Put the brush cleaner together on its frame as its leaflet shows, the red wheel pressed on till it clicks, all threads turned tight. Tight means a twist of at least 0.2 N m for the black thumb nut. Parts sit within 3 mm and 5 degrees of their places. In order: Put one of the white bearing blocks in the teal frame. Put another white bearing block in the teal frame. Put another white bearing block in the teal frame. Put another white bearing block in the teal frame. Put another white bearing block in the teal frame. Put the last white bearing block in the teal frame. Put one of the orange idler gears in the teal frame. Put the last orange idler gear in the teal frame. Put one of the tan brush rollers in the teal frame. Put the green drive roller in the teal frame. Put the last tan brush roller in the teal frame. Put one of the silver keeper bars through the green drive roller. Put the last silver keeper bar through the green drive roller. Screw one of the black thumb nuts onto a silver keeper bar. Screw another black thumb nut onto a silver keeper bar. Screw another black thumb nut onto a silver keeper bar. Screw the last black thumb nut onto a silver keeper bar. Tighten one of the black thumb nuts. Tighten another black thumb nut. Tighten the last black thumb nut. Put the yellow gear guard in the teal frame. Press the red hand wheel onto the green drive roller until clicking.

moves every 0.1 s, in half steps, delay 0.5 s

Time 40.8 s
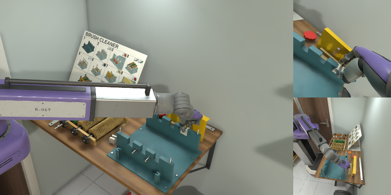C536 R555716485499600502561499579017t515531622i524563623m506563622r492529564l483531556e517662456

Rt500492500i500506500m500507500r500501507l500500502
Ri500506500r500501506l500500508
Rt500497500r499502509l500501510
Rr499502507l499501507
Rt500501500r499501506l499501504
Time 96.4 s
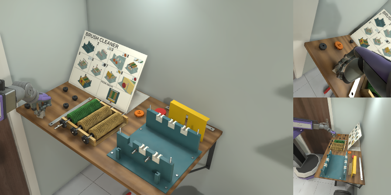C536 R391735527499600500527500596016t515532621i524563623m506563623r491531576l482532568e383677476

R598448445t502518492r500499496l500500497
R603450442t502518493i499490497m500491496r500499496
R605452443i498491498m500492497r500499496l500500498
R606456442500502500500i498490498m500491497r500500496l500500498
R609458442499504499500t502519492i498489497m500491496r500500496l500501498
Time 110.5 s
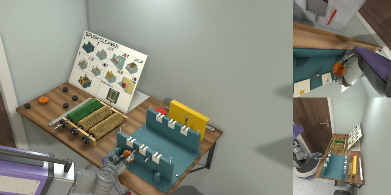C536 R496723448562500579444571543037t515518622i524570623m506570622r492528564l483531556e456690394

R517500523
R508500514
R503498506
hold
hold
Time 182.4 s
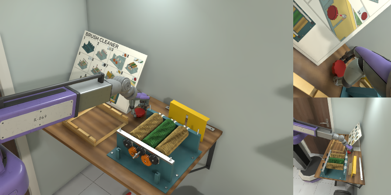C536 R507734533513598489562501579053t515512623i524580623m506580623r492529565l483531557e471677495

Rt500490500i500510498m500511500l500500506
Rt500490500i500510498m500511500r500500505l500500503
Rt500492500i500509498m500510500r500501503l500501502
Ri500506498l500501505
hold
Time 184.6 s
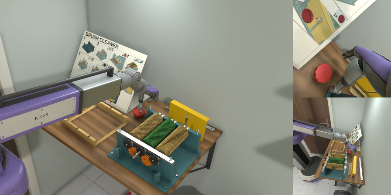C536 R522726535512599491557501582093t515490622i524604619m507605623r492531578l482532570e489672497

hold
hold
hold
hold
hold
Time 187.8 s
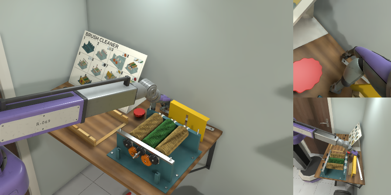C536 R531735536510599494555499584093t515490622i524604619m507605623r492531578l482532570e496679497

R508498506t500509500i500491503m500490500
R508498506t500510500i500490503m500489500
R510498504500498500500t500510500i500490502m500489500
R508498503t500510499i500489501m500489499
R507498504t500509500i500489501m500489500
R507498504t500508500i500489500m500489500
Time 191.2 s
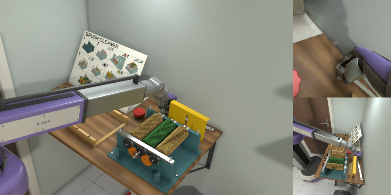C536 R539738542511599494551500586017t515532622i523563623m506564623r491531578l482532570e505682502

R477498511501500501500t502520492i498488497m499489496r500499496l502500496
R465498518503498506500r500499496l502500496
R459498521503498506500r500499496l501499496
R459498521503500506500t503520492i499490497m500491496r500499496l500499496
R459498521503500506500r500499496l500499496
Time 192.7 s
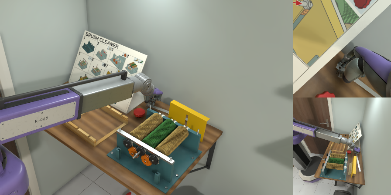C536 R519738554502600499550500586012t515534621i523561622m507561622r492528566l483531557e491682510

hold
Rt501510497i499495499m500495499r500500499
Rt500499500i500499500m500499500r500500501l501500500
Ri500501500m500501500r499500500l501500500
Rt500499500r500500499l499500500
Rt500499500i500501500m500501500r500500499l499500500
Ri500502500
Rt500494500i500506499m500505499r500500501l501500501
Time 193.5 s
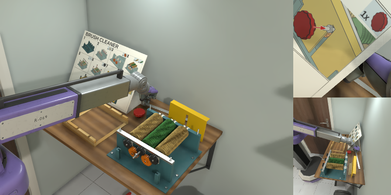C536 R515738556500600500550499586015t515533622i523562623m507562623r492529565l483531557e488682511

Rt501491501i500507500m500508500r500501505l501499505
Rt501490501i500505500r500501506l501499508
Rt501491501i500502500m500503500l500500506
R508492492r499500503l500501505
R523478483497500497500t500494501r499501503
R541474473497500494500t500499500r499501503l499502505
R557484466496500493500t499503500r500501503
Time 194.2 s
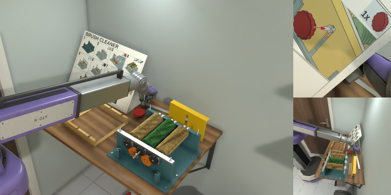C536 R515739556500600500550500586027t515527621i523570623m507570623r492529569l483530561e488682511

R566496459496498493500t500504500m500500501r500501503l500501504
R569500459494498492500r500501503
R566498459496500490500t500502500
R562498460496500490500l500500502
R548498469496500493500
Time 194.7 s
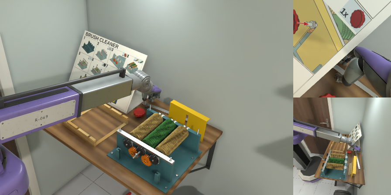C536 R522735552503600498550500586033t515521622i523570623m507571622r491531575l482532567e493679508

R525498483
R507498493
hold
hold
R499508499
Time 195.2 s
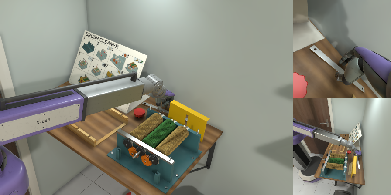C536 R538736543510599495550500587030t515525622i523570623m507571623r491532578l482532570e504680502

R500518497
R500516497500502500500
hold
hold
R501500499
hold
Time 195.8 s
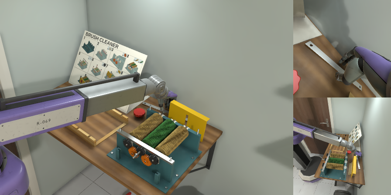C536 R539737542510599494550500587030t515525622i523570623m507571623r491532578l482532570e505681502

Rt500504500i500498500m500495500
Rt500507500i500494500m500494500
Rt500511500i500491500m500494500
Rt500505500i500496500m500494500
Rt500505500i500496500m500495500
Rt501504499i500498500m499497499
Rt502513495i499494499m499494497r500499496l501500498
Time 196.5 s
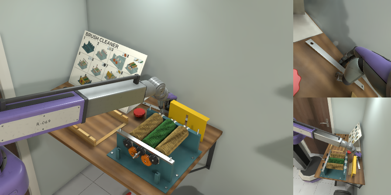C536 R539738542510599494550500586028t515525622i523569623m507568623r491532578l482532570e505682502

Rt503520491i499491497m499491495l502499496
R499488499t503521491m499490495r500499496
R499466499t503521491i498489497m499489495r500499496l502499496
R500438497t502520492r500499496l502499496
R501416496r500499496l501499496
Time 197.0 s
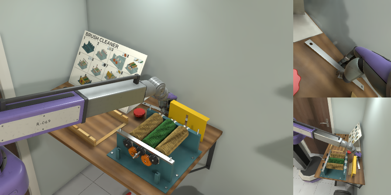C536 R539738542510599494550501586014t515532622i524562623m506562623r491532578l482532570e505682502

R503402497r500499496l501499496
R503398497
R503398494m500489496r500499496l500500498
R503396489
R503408472500502500500r500499496l500501499
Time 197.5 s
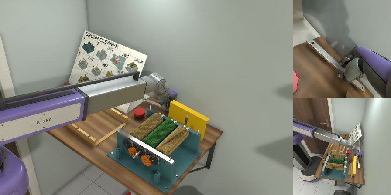C536 R539728542510599494550500586013t515534621i523562623m505561622r492530572l484530563e505673502

R503432443500504500500
R504460419500506500500t501520492r500500496l501501499
R503484404500508500500
R503498401500510500500r500500497l500501499
R503502398500510500500
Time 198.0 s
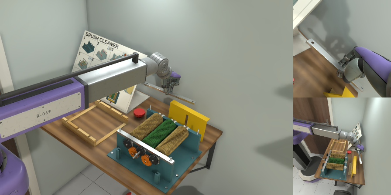C536 R540704539510599494551500586012t515534621i523562623m506561623r492529568l483530559e505652499

R504504397500508500500
R503504395499508501500
R503512407497508500500
R500524429499506499500
R500528455
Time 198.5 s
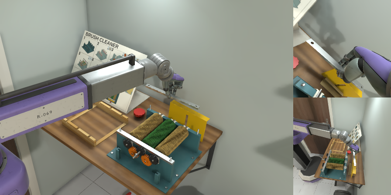C536 R541699517510599494557500582012t514534621i523561623m506561623r492528565l483531557e503648479

R500516480500502500500
R500502494
hold
hold
R499500499500500497500
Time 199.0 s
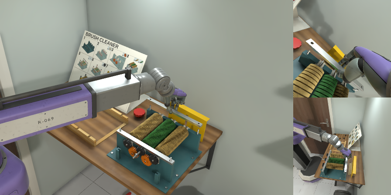C536 R541704497510599493561499579012t514534621i523561623m506561623r492528565l483531557e501652462

R499504499501500493500
R499514499
R499520499
R499514499
R499504499
Rt501519493m500489495r500501498
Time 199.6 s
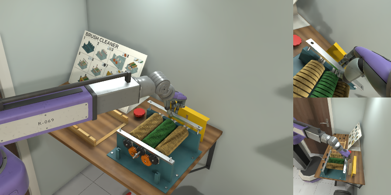C536 R541705496511599493561499579012t514534621i523561623m506561623r492528565l483531557e500653462

hold
hold
Rt501510497i500494499m500494498r500500499
Rt500500499i500501500m499500500r500500501
Rt500499500m499500500
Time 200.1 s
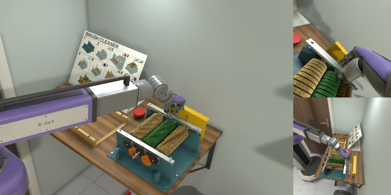C536 R541708496513599493561497579012t514534621i523562623m506562623r492528565l483531557e499656462

Rm500501500
Rt500499500i500501500
Rt500498500m500501500
Rt500493500i500505500m500505500
Rt500492501i500504500r499500505l499501504
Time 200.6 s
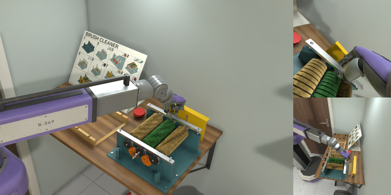C536 R541708496513599493561497579015t514533621i523563623m506563624r492529564l483531557e499656462

Rt501492501m500504499r499499506l500500506
Rt501492501m500501499r499501509l500500510
Rt500492502r500502507l500500506
Rt500492502r500502505l500500505
R497498497t500492502l500500504
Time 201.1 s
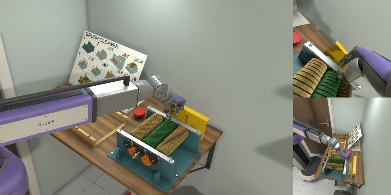C536 R541708496513599493561497579019t514531621i523566623m506566624r492529565l483531557e499656462

R499494496t500491502r500501502l500501504
R500478497
R500458497t499491502
R499454499t499500500
R499474499t500505499
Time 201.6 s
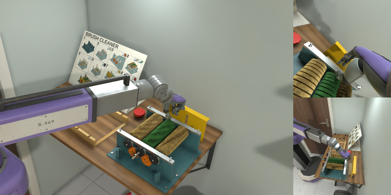C536 R541708496513599493561497579023t515529621i523567623m506568623r492530576l482531567e499656462

Rt500506499
hold
R499498499
R494498500501498499500t500499500i501503500m500502500
R476492513500496500500t500496500i501506500m500505500
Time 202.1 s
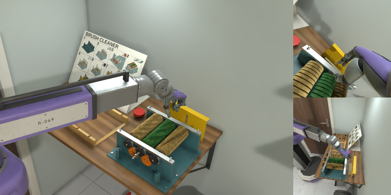C536 R541701496513599493561497579031t515522623i523567623m506568623r492531578l482532570e499650462

R450490530500496500500
R422492549500494503500t500497500i500503500
R401502559500490503500
R391508566501488504500
R387510568501488504500
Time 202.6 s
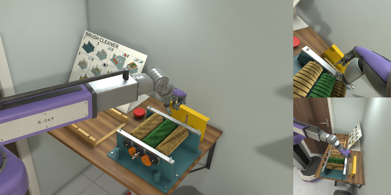C536 R541701496513599494561497579028t515526622i524569623m506569623r492531578l482532570e498650462

R388512569501488504500
R388514569501488504500
R387516571501486504500
R388516569501486504500
R388518569503486506500
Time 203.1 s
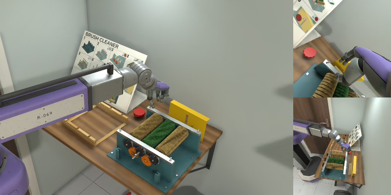C536 R519701510512599495555498584035t515522622i524573623m506573623r492531578l482532570e479650473

R388518569503486506500
R388518569501486507500
R390518568500486506500
R388520569501486504500
R387522571503484506500
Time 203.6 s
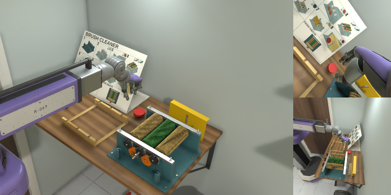C536 R490705528510599496545499589035t515522622i524573623m506573623r492531578l482532570e459653485

R388522569503484506500
R390522568503486506500
R390522568501486504500
R390524568501488504500
R391526569503488506500
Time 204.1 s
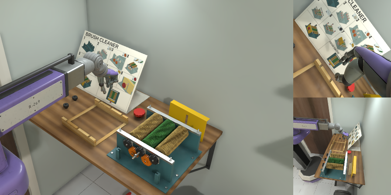C536 R462710546507600497534500594035t515522622i524573623m506573623r492531578l482532570e440657499

R392528568503488506500
R394530566501488504500
R398532562501490504500
R424540548501492504500
R450542533501494504500
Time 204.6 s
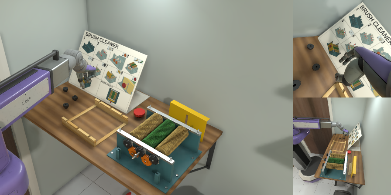C536 R434716564504600499523500597035t515522622i524573623m506573623r492531578l482532570e421663514

R477528514
hold
hold
hold
hold
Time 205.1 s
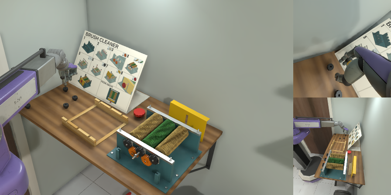C536 R410726580501600499515501599035t515522622i524573623m506573623r492531578l482532570e406671528

hold
hold
R503498497
hold
hold
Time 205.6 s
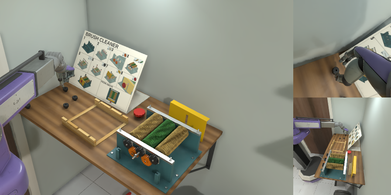C536 R408728581500600500514500599035t515522622i524573623m506573623r492531578l482532570e406673528

hold
R501514499
R501530499
R501538499
R501536499
R501522499
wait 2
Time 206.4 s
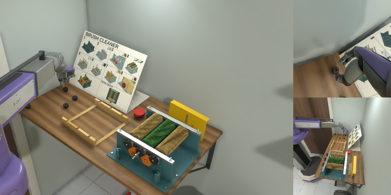C536 R409730581500600500514500599035t515522622i524573623m506573623r492531578l482532570e406675528

hold
Rt500504500i500496500m500497500
Rt500506500i500495500m500495500
Ri500494500
Rt500505500i500494500m500495500
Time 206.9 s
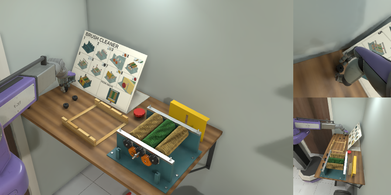C536 R409737581500600500514500599035t515522622i524573623m506573623r492531578l482532570e406680528

Rt500504500m500495500
Rt500505498m500497499
Rt501510497i499495499m500496499r500499496l501500497
Rt501511496i499494498m500496498l502499496
R506486494r500499496
R514464489t501511497m500495498r500499496l501499496
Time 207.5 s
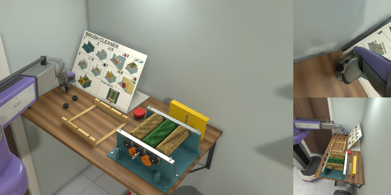C536 R409737581500600500514500599022t515529622i524566623m506566623r492531578l482532570e406680528

R537450475t501512497i499492499m500494498r500499496l501499496
R566448456t501512496r500499496l501499496
R589456439t501513496r500499496l501500496
R602460432t501512496r500499496l501500497
R606462431
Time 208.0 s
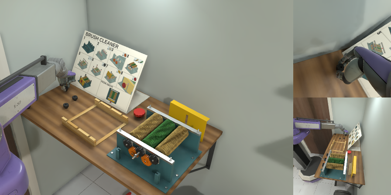C536 R410734580500600500514500599020t515531621i524566623m506565622r492530574l483531565e407677528

R608464429t502512496i498492498r500499496l500500498
R606466428
R609466428t502510496i499493498m500495498r500500496
R609468428t502510497l500501499
R609470428t502512496
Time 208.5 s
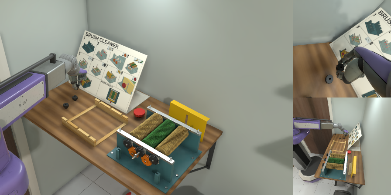C536 R431723566500600500514500599019t515531621i524565623m506565622r492529569l484530559e425668514

R608470429t502515495i498492498m499493498r500501497
R609470428t502517495i498491498
R606472428
R608472427
R609472428t501515495
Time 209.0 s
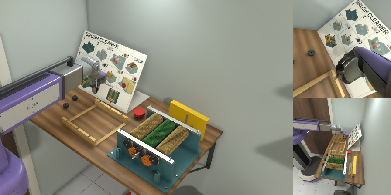C536 R458715548500600500513500599019t515530621i524565623m506565622r492528565l483531557e447661498

R610472427t501513496m500494498r499500499
R609474428t501511496i499492498
R609474428t501510496m501495498
R609476428t500509497i499493499
R609476428t501510497
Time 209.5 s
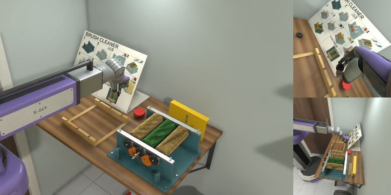C536 R486708530500600500513500599019t516531622i524566623m505565623r493529564l483531556e469656483

R608478429t501514495i499492498
R608478429t501513496i499493498
R608480427t501512496
R608480427
R609482428t502513496m499494498
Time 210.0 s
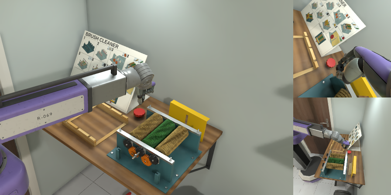C536 R513702512499600500514500599019t515530622i524565623m507565622r492529564l483531556e493651469

R610484427t502514495i498492498
R609490428t502515495
R608496427
R593510438i499491498m500493497
R566528453
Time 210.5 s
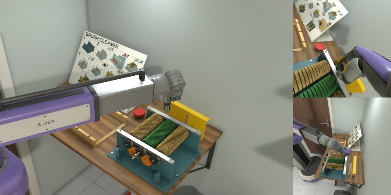C536 R541697494499600500514500599019t515530622i524565623m506565622r492529564l483531556e518647455

R538532473
hold
hold
R497498500
hold
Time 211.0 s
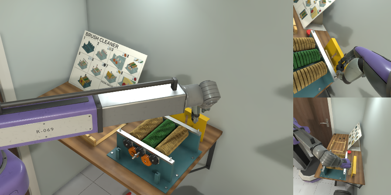C536 R565699478499600500514500599019t515531621i524565623m506564622r492529564l483531556e541648442

hold
hold
R497498500
R494498500
hold
hold
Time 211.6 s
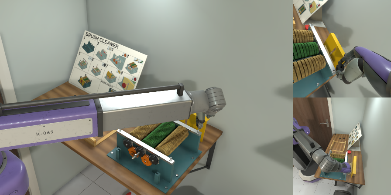C536 R567702476500600500514500599019t515531621i524565623m506564622r492529564l483531556e543650441

hold
R501508496503500500500
R501518493504500501500
R500526494
R500526497
R499518499
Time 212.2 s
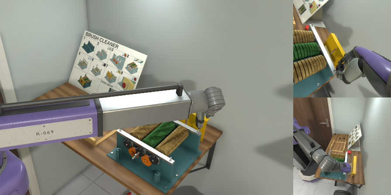C536 R567702477500600500514500599019t515531621i524565623m506564622r492529564l483531556e542650441

hold
hold
hold
Rt501508498i499495499m500497499
R499500501t500501500i499500500m500501500r500500499
